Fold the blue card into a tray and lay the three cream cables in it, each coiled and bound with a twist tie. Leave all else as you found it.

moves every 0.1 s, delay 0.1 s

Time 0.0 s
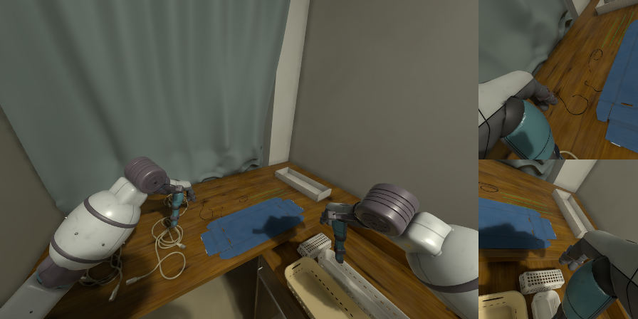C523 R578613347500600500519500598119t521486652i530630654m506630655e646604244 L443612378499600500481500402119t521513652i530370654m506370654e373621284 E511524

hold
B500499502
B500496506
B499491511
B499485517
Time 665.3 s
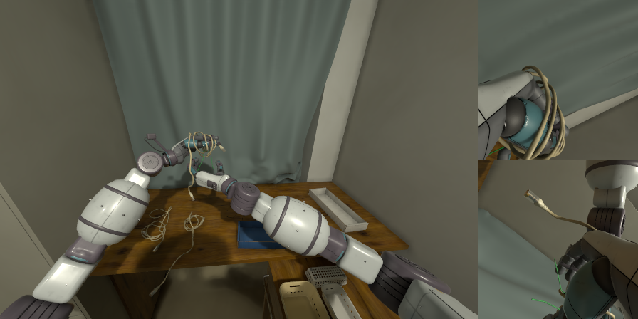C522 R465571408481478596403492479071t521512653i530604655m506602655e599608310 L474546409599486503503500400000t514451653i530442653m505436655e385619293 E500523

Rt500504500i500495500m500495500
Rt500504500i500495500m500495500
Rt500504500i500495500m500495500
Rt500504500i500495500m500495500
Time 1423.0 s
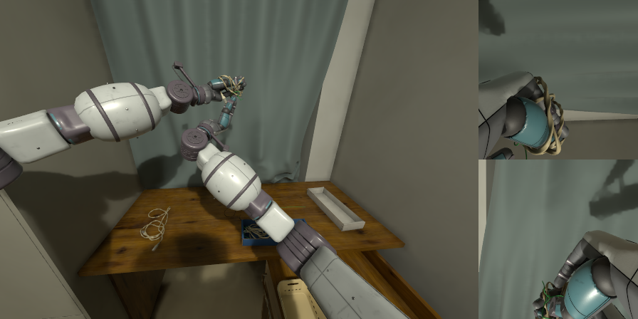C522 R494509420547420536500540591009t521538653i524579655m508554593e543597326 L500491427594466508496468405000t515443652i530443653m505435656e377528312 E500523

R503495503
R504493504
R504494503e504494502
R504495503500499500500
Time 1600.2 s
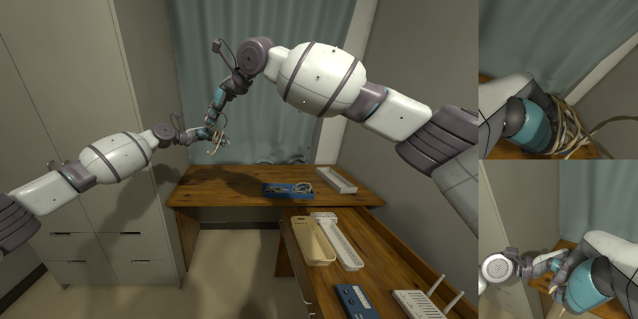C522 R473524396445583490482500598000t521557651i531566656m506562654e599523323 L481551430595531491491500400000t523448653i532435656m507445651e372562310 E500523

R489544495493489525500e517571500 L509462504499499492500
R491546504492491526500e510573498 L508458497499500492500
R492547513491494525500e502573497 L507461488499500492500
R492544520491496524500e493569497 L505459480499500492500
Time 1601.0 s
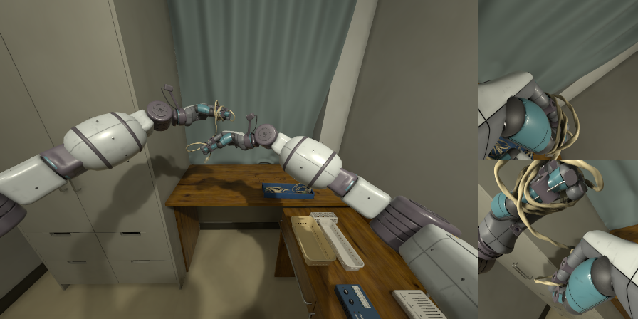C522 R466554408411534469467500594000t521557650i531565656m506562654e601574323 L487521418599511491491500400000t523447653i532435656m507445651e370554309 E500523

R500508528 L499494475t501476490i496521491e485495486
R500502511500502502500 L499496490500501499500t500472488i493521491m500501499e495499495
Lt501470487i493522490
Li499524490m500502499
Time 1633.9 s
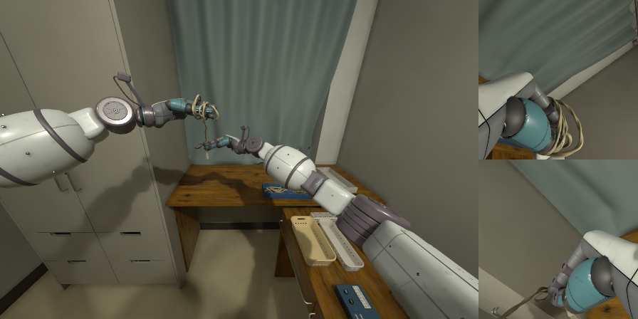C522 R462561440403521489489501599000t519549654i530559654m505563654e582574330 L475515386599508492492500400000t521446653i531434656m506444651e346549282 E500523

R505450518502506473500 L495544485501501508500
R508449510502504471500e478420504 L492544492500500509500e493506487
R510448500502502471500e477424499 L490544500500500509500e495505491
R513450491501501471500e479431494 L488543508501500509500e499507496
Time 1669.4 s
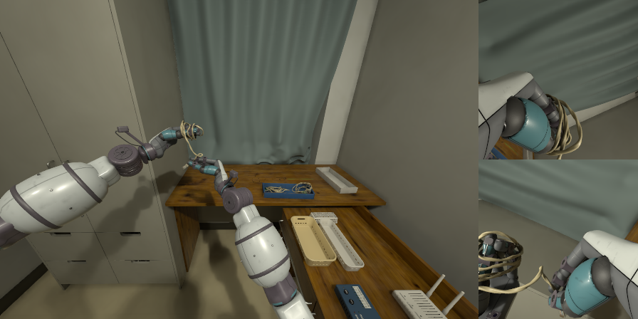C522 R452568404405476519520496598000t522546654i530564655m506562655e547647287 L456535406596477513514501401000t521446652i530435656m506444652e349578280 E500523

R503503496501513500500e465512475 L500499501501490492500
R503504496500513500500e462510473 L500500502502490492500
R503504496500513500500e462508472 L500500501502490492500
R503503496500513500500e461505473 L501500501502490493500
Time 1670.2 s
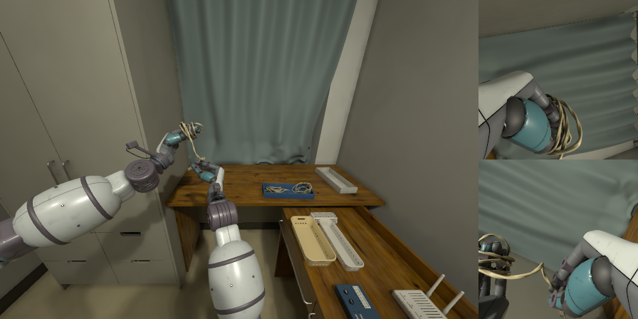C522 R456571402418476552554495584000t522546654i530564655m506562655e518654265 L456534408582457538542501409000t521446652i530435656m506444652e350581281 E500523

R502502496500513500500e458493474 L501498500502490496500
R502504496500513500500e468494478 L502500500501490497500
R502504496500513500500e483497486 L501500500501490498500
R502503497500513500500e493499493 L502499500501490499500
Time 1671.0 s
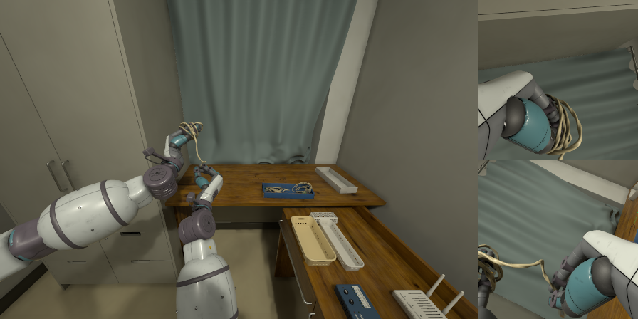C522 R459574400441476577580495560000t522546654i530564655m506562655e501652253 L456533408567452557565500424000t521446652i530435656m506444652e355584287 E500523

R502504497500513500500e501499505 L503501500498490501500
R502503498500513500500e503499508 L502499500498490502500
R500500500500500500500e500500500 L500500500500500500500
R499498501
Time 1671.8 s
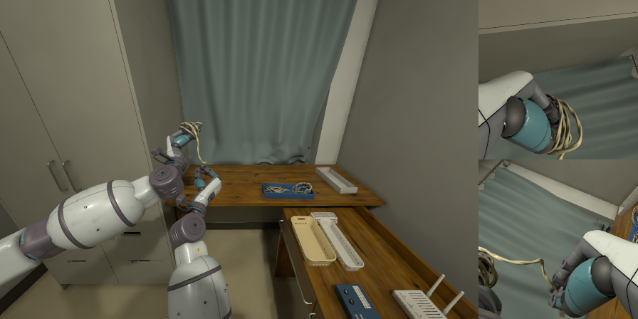C522 R461575399453476585588495548000t522546654i530564655m506562655e501652254 L456533409560454565573500432000t521446652i530435656m506444652e359585290 E500523

R500505500e506503502
R500509500e513505503
R500512500e515505504
R499510500500501500500e514504505
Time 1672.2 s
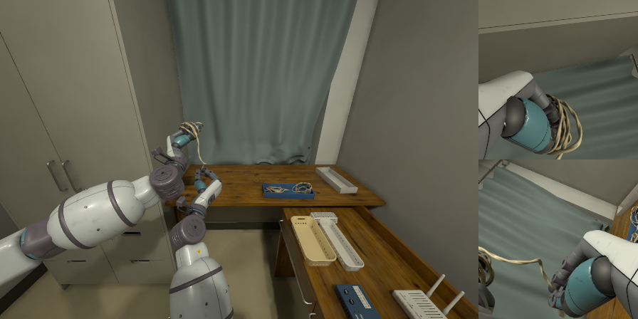C522 R461578399453476585588495548000t522546654i530564655m506562655e504653254 L456533409560454565573500432000t521446652i530435656m506444652e359586290 E500523

R499511500500504500500e510503505
R499510500500506500500e507501506
R498509500500507500500e507499509
R498509499500509500500e509498513
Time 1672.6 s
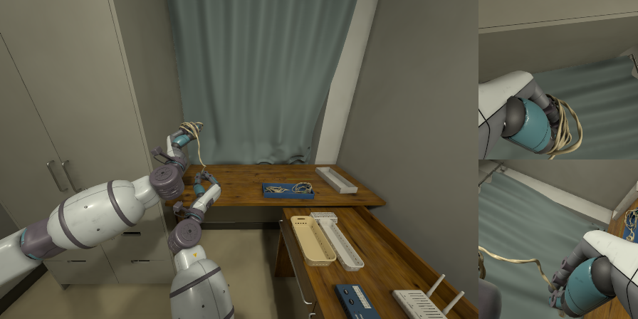C522 R461581399457476587590495543000t522546654i530564655m506562655e508654256 L456533409560454565573500432000t521446652i530435656m506444652e358585290 E500523

R498510499500510500500e509497516
R498508500500510500500e508496517
R499505500500507500500e504497512
Re501499505
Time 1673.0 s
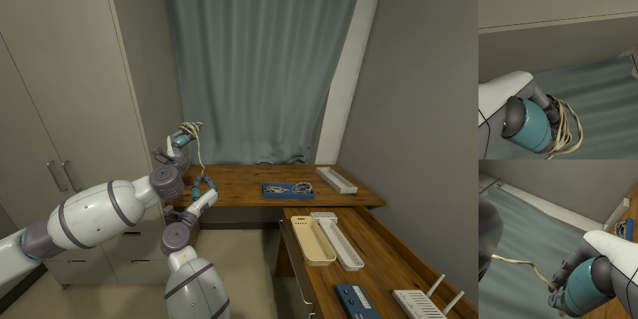C522 R460585399470476592595495529000t522547654i530564655m506562655e512653262 L456533409560454565573500432000t521446652i530435656m506444652e359585290 E500523

hold
hold
hold
R500503500e506500503
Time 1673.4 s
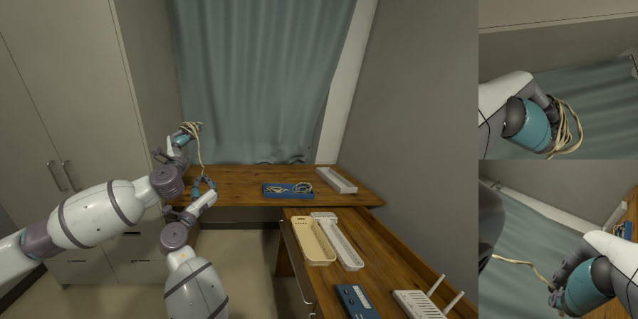C522 R461585399472476593596495528000t522547654i530564655m506562655e512652264 L456533409560454565573500432000t521446652i530435656m506444652e359585290 E500523

R499505500e510501506
R500506501e512501507
R500507501e512501507
R500505500e513500508
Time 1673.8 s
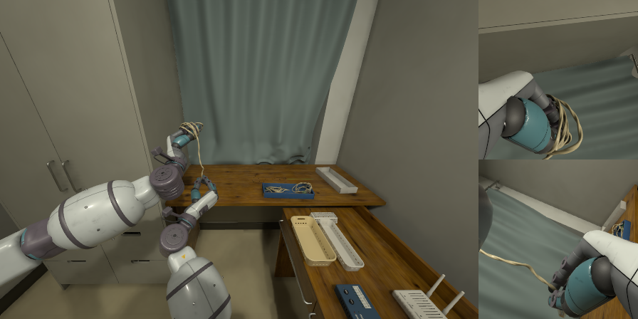C522 R460587399472476593596495528000t522547654i530564655m506562655e515653265 L456533409560454565573500432000t521446652i530435656m506444652e359586290 E500523

R500506499i499496499m500497499e512500507
Rt499501499i499503500m500504500e507500504
Rt499489500i500517501m499517500
Rt499480500i500522501m500527500
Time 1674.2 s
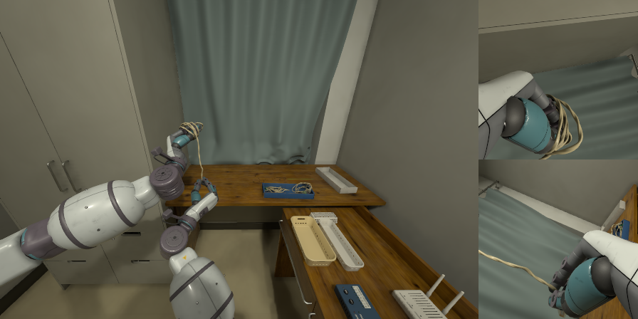C522 R460589399472476593596495528000t522546653i530566655m506564655e519653268 L456533409560454565573500432000t521446652i530435656m506444652e359586290 E500523

Rt500479500i500522500m500524500
Rt500487500i500513499
Rm500505499
hold
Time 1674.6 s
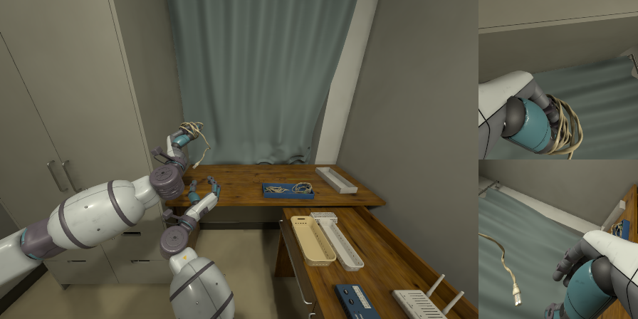C522 R460589399472476593596495528044t521526654i530590655m506590655e519653268 L456533409560454565573500432000t521446652i530435656m506444652e359585290 E500523

hold
hold
Rt500501500
hold
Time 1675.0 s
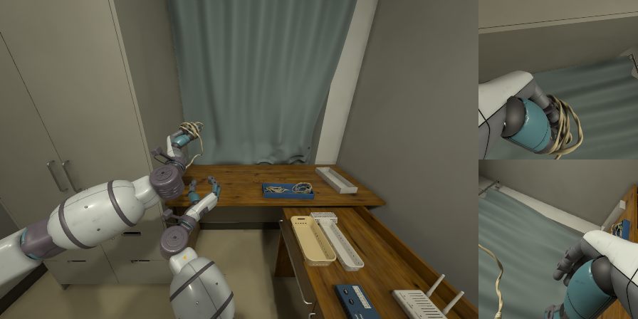C522 R460589399472476593596495528045t521525654i530591655m506591654e519653268 L456533409560454565573500432000t521446652i530435656m506444652e359585290 E500523

hold
hold
hold
hold
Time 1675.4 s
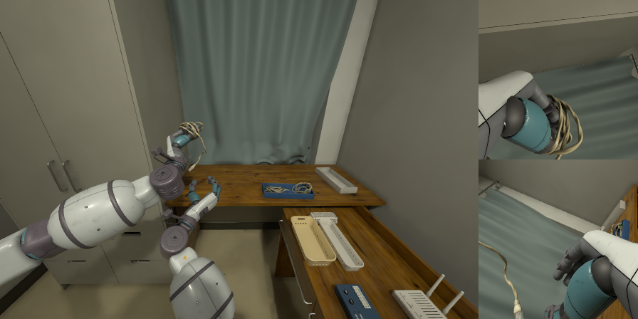C522 R460589399472476593596495528044t521526654i530591655m506591654e519653268 L456533409560454565573500432000t521446652i530435656m506444652e359585290 E500523

hold
hold
hold
hold
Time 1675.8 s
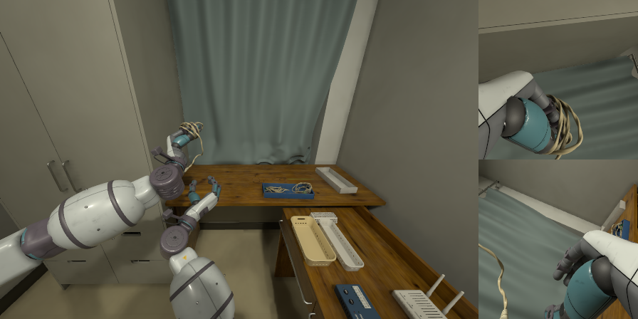C522 R460589399472476593596495528044t521526654i530591655m506591654e519653268 L456533409560454565573500432000t521446652i530435656m506444652e359585290 E500523

hold
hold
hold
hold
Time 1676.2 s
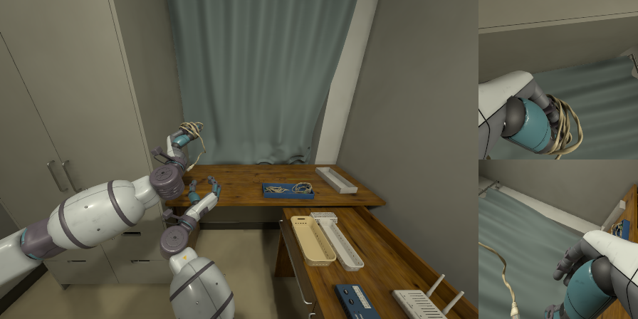C522 R460589399472476593596495528044t521526654i530591655m506591654e519653268 L456533409560454565573500432000t521446652i530435656m506444652e359585290 E500523

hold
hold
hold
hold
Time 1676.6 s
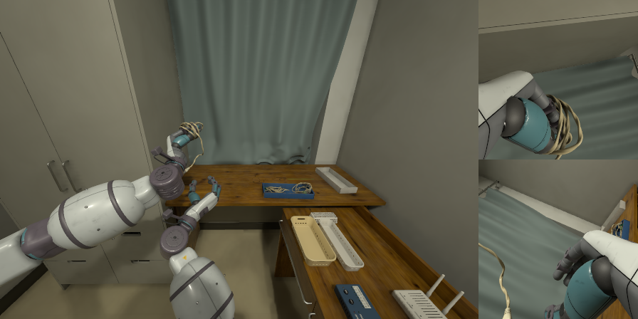C522 R460589399472476593596495528044t521526654i530591655m506591654e519653268 L456533409560454565573500432000t521446652i530435656m506444652e359585290 E500523

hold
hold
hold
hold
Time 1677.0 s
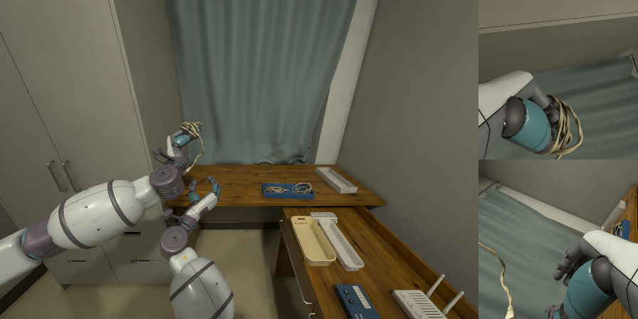C522 R460589399472476593596495528044t521526654i530591655m506591654e519653268 L456533409560454565573500432000t521446652i530435656m506444652e359585290 E500523

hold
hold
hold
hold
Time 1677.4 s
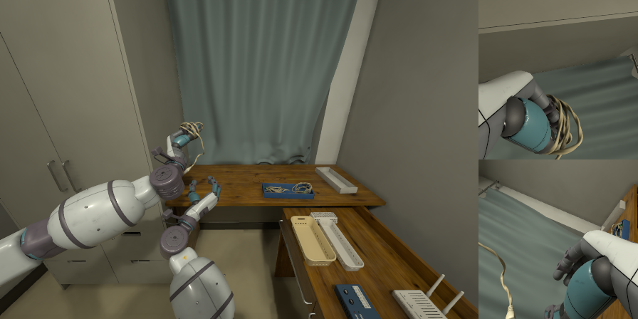C522 R460589399472476593596495528044t521526654i530591655m506591654e519653268 L456533409560454565573500432000t521446652i530435656m506444652e359585290 E500523

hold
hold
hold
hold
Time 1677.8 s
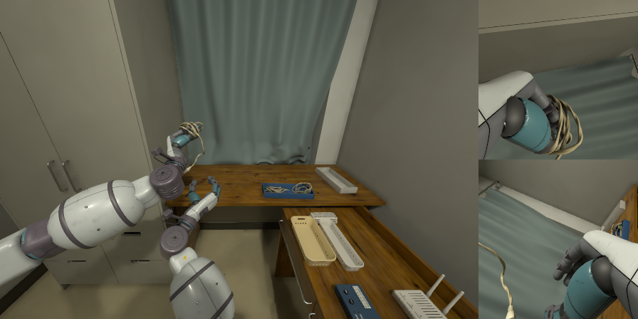C522 R460589399472476593596495528044t521526654i530591655m506591654e519653268 L456533409560454565573500432000t521446652i530435656m506444652e359585290 E500523

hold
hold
R507491494500492500500e528505507 L500491500500503500500
R514482488500485500500e558507516 L499482500501506499500
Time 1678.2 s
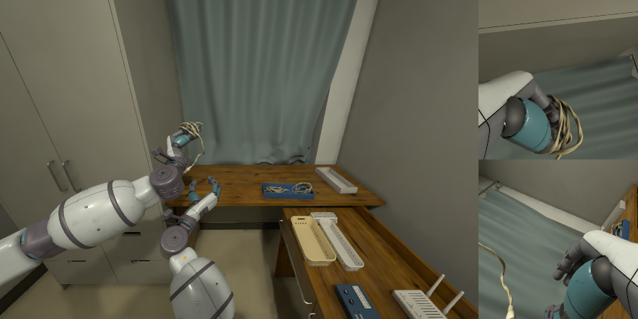C522 R460589399471476593596495529044t521526654i530591655m506591654e519653268 L456533409561454565573500431000t521446652i530435656m506444652e359585290 E500523

R520477484500482500500e569504518 L500476500501507499500
R519478484500481500500e560502510 L501477500501508499500
R516479486500481500500e553501505 L499479500501508499500t504475489i499523490m500504498
R513480489500481499500 L497482500501508500500t503482493i499518493m500501499
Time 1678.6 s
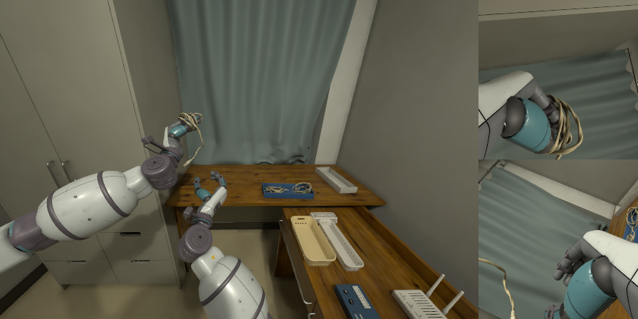C522 R466580392448476582585496552044t521526654i530591655m506591654e542655274 L456524409566452557565500424000t521446652i530435656m506444652e356581290 E500523

R512482494500481499500 L497485500500510501500t502488496i500514495m500499501
R511485499501481500500 L499489500499511502500t502487495i500515494
R509488505500481500500 L499495500498512503500
R507489510500481500500 L500498500498513504500t501487496i498514495
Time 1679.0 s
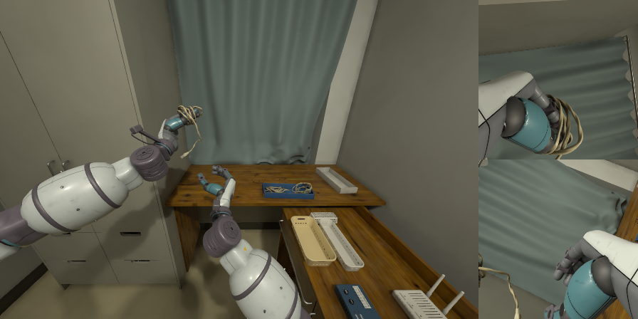C522 R470573390428476565568496573044t521526654i530591655m506591654e563653277 L456518408575453547553500415000t522447653i531435656m506443652e354577288 E500523

R505490513500481500500 L498499500498514505500t502485494i498516494m500501499e488483490
R504492515500482499500 L498501500497515507500t502482493i498518493m500502499
R504491516500482499500 L499501499497515509500t503479491i498520492m500503498e488474490
R503491516500481500500 L500501498497514510500t503476490i498522491m500503498
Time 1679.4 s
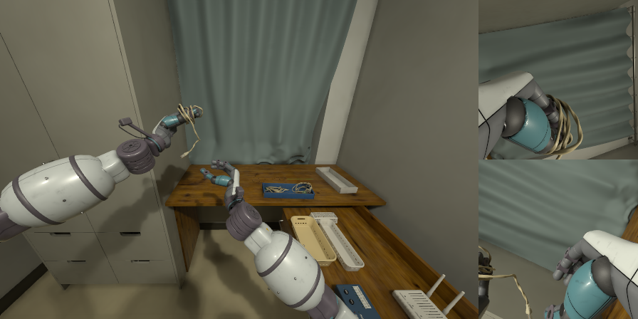C522 R471568394414476544546495588044t521526654i530591655m506591654e581643286 L456518407586461532535500406000t521447653i530435656m506444652e349571284 E500523

R503492517500481500500 L500500498497514511500t504473489i499524490m501504498
R502493518500482499500e535458526 L500502498497514512500t505472488
R501492519500483499500e530455527 L499501499498513513500e498487501
R499492519500483499500e528448529 L499502498499513514500i499525489m500505497
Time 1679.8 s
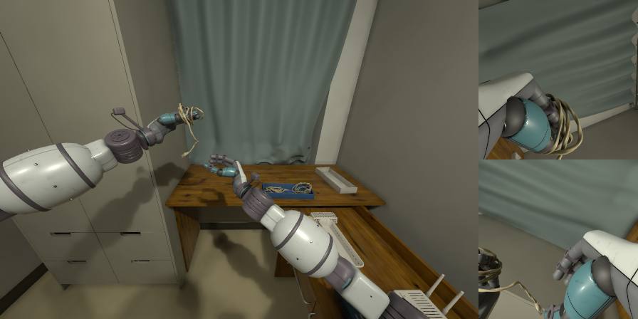C522 R471565399406476523525495597044t521526654i530591655m506591654e596627296 L457519406595473517518500402000t521447653i529435656m507444652e346563282 E500523

R499493518499483499500 L499503498499512513500
R500493516499484498500 L499502498500512512500e506501509
R503496511497485496500 L500507498500510511500t504475489i499523490m500504498
R507499505495486494500 L501514498500508509500t504474489i498524490
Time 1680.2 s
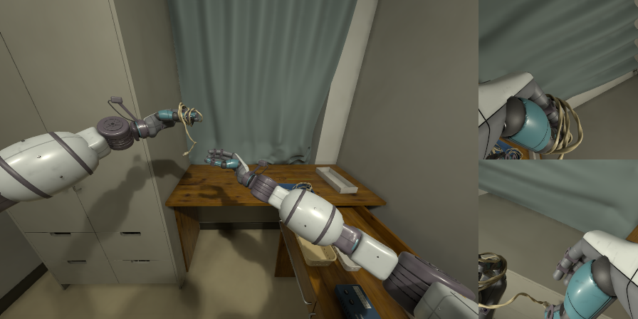C522 R471561404403476497498496600044t521526654i530591655m506591654e607605307 L457521404600493497497501400000t521446653i530434656m506444652e348562284 E500523

R512501497494488492500 L500517498500505505500t504475489i499523490
R514505490493489490500 L500522499500503503500t504478491i500521492m501503499
R515507486492490488500 L500525499t501484494i498516494m501500500
R516506485491490487500 L500525499t500488496i496514495m500499501
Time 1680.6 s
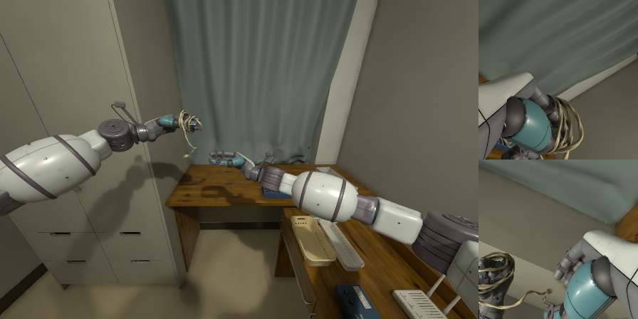C522 R474562402403483483482505598044t521526654i530591655m506591654e618577312 L457529403600500491491500400000t523447653i533435656m506445652e349564286 E500523

R513506490493493490500 L500520500t498487495i493512495
R507503496497497494500 L500509500i497514495m500499500
hold
Li498514495
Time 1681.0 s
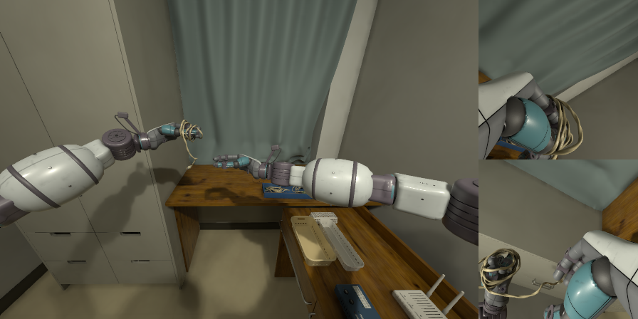C522 R480565397403493475475516595044t521526654i530591655m506591654e624554312 L457536403600500491491500400000t521448653i531435656m506444652e350569285 E500523

hold
hold
hold
L500499500
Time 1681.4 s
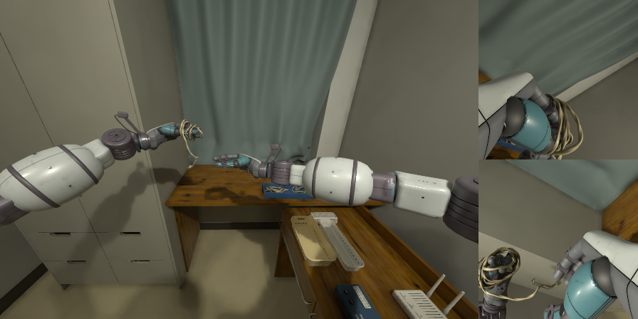C522 R479565397403494475474516595044t521526654i530591655m506591654e624553312 L457536403600500491491500400000t521448653i531435656m506443652e349569285 E500523

L500499500
hold
hold
hold
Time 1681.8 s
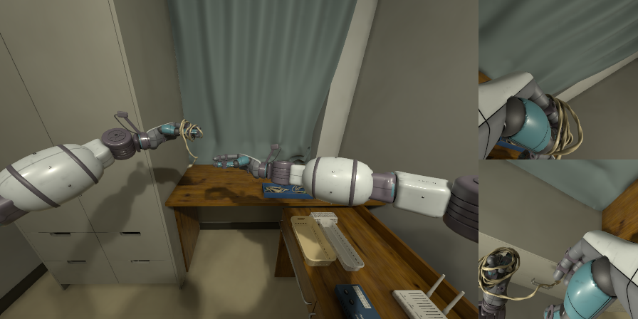C522 R479565397403494475474516595044t521526654i530591655m506591654e624553312 L457536403600500491491500400000t521448653i531435656m506443652e349569285 E500523

hold
hold
hold
hold
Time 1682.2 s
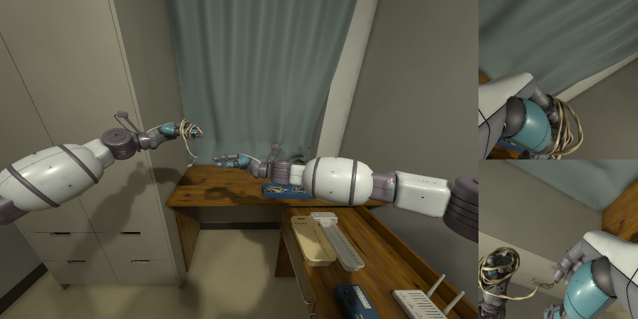C522 R479565397403494475474516595044t521526654i530591655m506591654e624553312 L457536403600500491491500400000t521448653i531435656m506443652e349569285 E500523

hold
hold
hold
hold
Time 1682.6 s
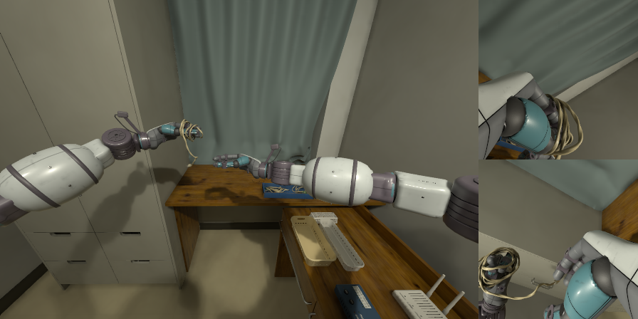C522 R479565397403494475474516595044t521526654i530591655m506591654e624553312 L457536403600500491491500400000t521448653i531435656m506443652e349569285 E500523

hold
hold
R496492512502505502500
R492484523504511503500e490517506
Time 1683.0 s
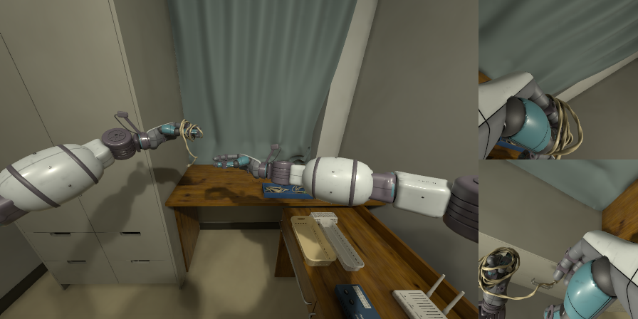C522 R479564398403494476475516595044t521526654i530591655m506591654e624553312 L457536403600500491491500400000t521448653i531435656m506443652e349569285 E500523

R490482528504513503500e487520507
R490485527502513502500e486524507
R492492524500511501500
R494497521499510500500
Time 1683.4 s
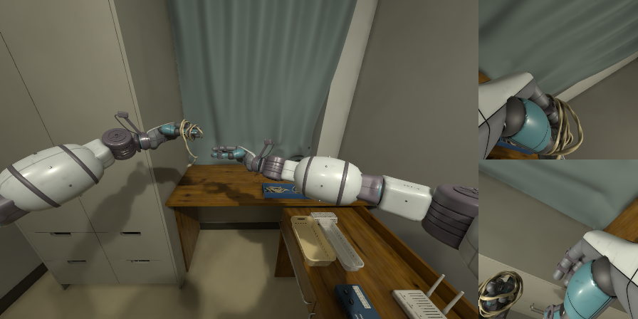C522 R475558410401492492491511599044t521526654i530591655m506591654e619560315 L457536403600500491491500400000t521448653i531435656m506443652e350569285 E500523

R495499517498508498500
R496505514496506497500e492503505
R496507510496503497500e494492505
R496511505495501496500e496481504
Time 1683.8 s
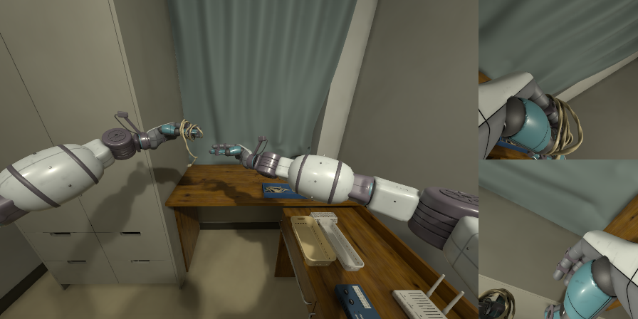C522 R473559417400494502501515599044t521526654i530591655m506591654e615564317 L457536403600500491491500400000t521448653i531435656m506443652e349569285 E500523

R497510500495498496500e498467504
R499511496494495496500e498457503
R501513492495493497500e498452502
R503508489497491498500e497449500
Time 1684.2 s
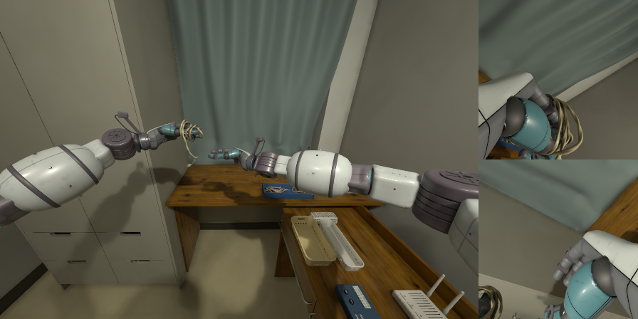C522 R472564416400499498498523597044t521526654i530591655m506591654e614553319 L457536403600500491491500400000t521448653i531435656m506443652e350569285 E500523

R505508484498488499500e496453499
R506507480499486500500
R509504477501485502500
R512500475503485504500
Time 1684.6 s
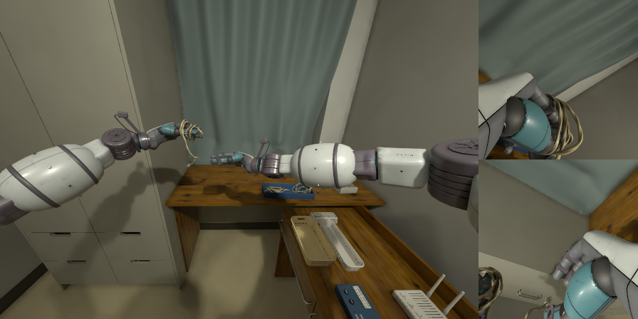C522 R474567408402499481481524595044t521526654i530591655m506591654e613536319 L457536403600500491491500400000t521448653i531435656m506443652e350569285 E500523

R515499474504484506500
R515497476505485507500
R510498485503490505500
hold
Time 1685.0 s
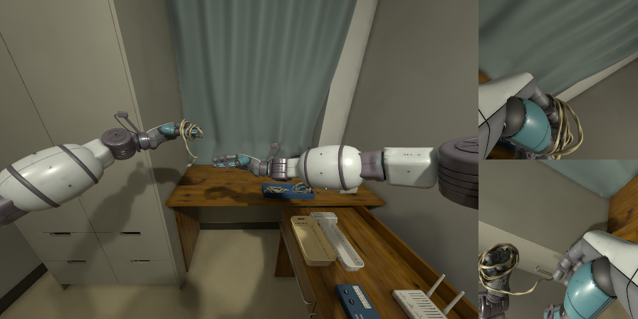C522 R480566398408492461461517590044t521526654i530591655m506591654e615534317 L457536403600500491491500400000t521448653i531435656m506443652e349569285 E500523

hold
R498500499
L497500500
L484496500499500496500e499512495
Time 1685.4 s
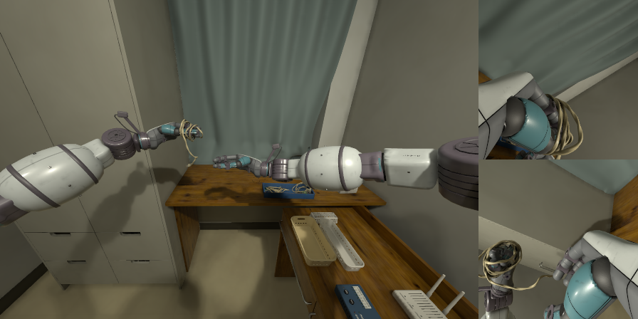C522 R481566397409492460459516590044t521526654i530591655m506591654e615534317 L457536403600500491491500400000t521448653i531435656m506443652e350569285 E500523

L468492500499500492500e500525491
L458491500499500490500t502485495i498515495e502532490
L458490500500500491500t502482493i498517493m500501499e504530492
L474495500500500494500t502480492i498519493m500502499e503520496
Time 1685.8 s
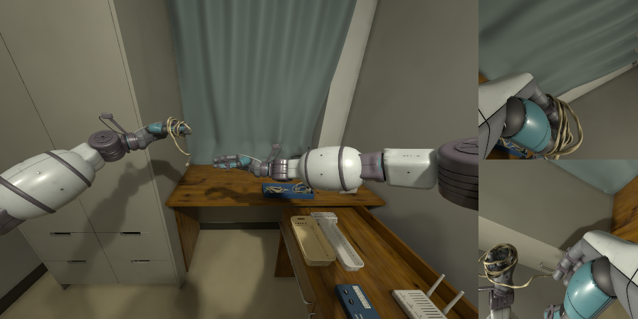C522 R481566397409492460459516590044t521526654i530591655m506591654e615535317 L444532403599490491491500400000t521447653i531435656m506443652e349577282 E500523

L491498500t503478491i498521492m500504498e502509499
Lt503475489i498523490
Lt504472487i498525489m501505497
hold
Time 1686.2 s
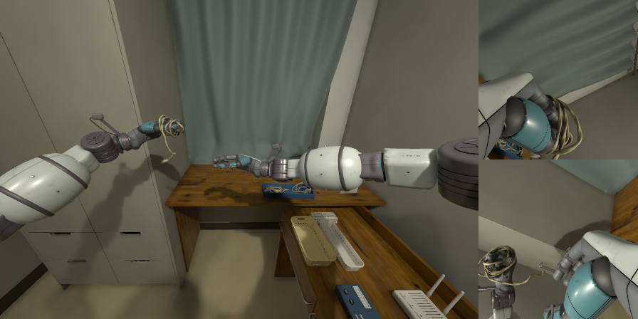C522 R480566397409492460459516590044t521526654i530591655m506591654e615535317 L439531403599486491491500400000t521447653i529435656m506444652e350582281 E500523

hold
L499501500
hold
hold
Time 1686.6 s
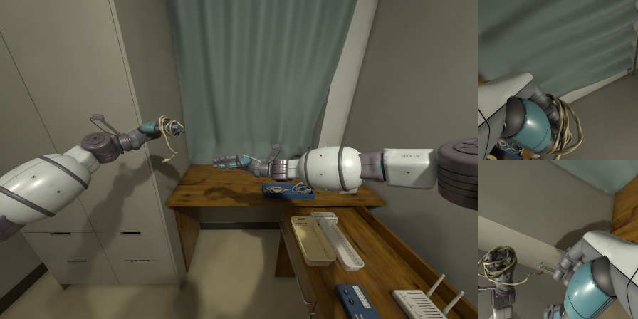C522 R481566397409492460459516590044t521526654i530591655m506591654e615535317 L439531403599486491491500400000t521447653i530435656m506444652e350582281 E500523

hold
hold
hold
hold
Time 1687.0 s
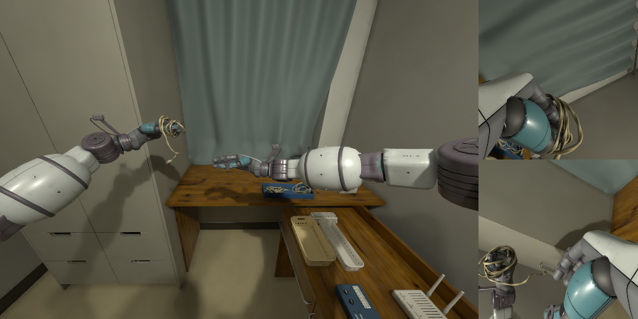C522 R480566397409492460459516590044t521526654i530591655m506591654e615535317 L439532403599486491491500400000t521447653i530435656m506444652e350582281 E500523

hold
hold
R500500499e497493501
R499500499e492482502
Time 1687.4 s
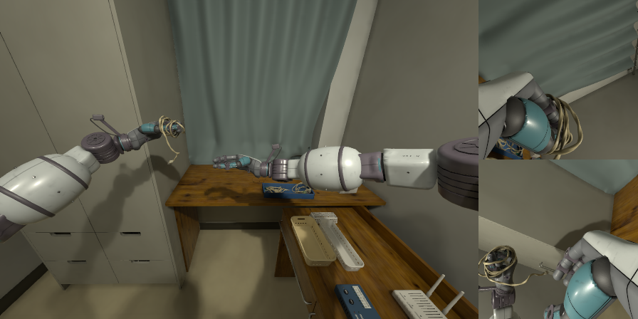C522 R480566397409492460459516590044t521526654i530591655m506591654e615535317 L439532403599486491491500400000t521447653i530435656m506444652e350582281 E500523

R499499500e489479503
R500499501e491483502
Re496493501
hold
